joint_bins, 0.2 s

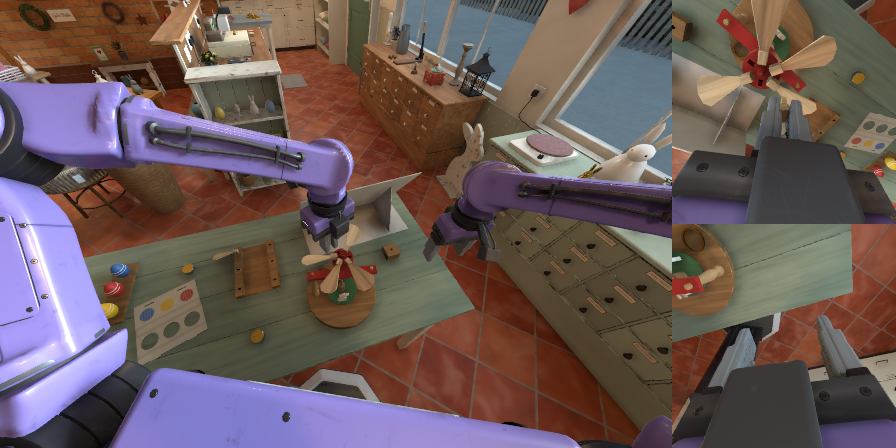R joints 142 45 38 118 -40 -79 55, 441 -211 1068, 0 0 -100, 32 -95 0, 70. L joints 139 25 56 115 -29 -81 -43, 399 62 1112, -1 1 -100, -72 70 1, 11. Torso joints 821. Base. Camera 125 9 1530, 62 8 -78, 13 -99 0

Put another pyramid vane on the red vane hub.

128 128 128 129 128 128 128 190 126 126 127 130 122 134 127 0 128 128 128 128
